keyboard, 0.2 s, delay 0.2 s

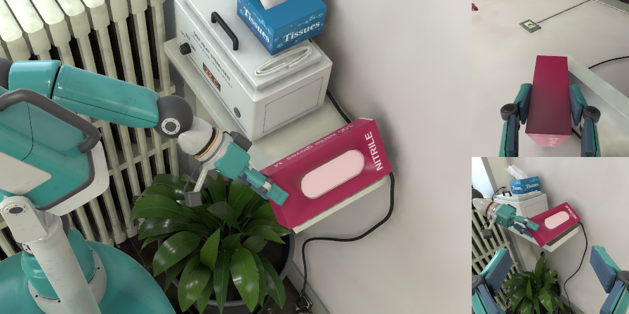R 107 952 296, 23 7 97, 97 10 -23, 96. L 91 1052 573, 75 59 -29, -35 73 59, 47. Camera 1118, 2 85 52, 100 -2 0

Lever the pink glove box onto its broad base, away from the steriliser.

L> a1 f3 w1 k3 l2 x4
